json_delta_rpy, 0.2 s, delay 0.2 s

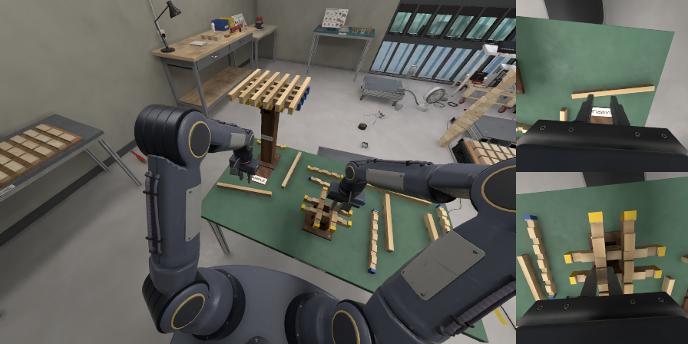R 438 -222 159, 0 0 -100, 21 98 0, 17. L 498 160 178, 0 0 -100, 21 98 0, 30. Base. Camera 49 15 771, 64 13 -76, 20 -98 0

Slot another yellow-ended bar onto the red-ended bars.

{"right": {"position": {"x": 0.2, "y": 0.2, "z": -9.6}, "grip": 0.00}}
